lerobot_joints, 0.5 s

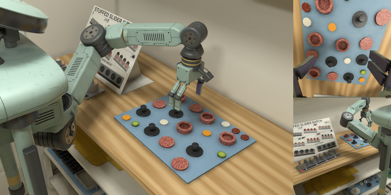R joints -37 116 73 98 61 101 17, 659 -146 136, 0 0 -100, -100 -9 0, 120. Torso joints 586. Base. Camera -61 -776 757, 54 64 -54, 77 -64 2
{"j1.pos": -37.4, "j2.pos": 116.4, "j3.pos": 72.9, "j4.pos": 98.3, "j5.pos": 60.9, "j6.pos": 101.2, "j7.pos": 16.7, "grip.pos": 100, "t1.pos": 586.4, "forward.pos": 0.0, "left.pos": 0.0, "turn_left.pos": 0.0}

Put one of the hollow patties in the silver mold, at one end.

{"j1.pos": -38.1, "j2.pos": 112.5, "j3.pos": 77.2, "j4.pos": 104.5, "j5.pos": 65.0, "j6.pos": 95.8, "j7.pos": 13.9, "grip.pos": 61, "t1.pos": 586.5, "forward.pos": 0.0, "left.pos": 0.0, "turn_left.pos": 0.0}
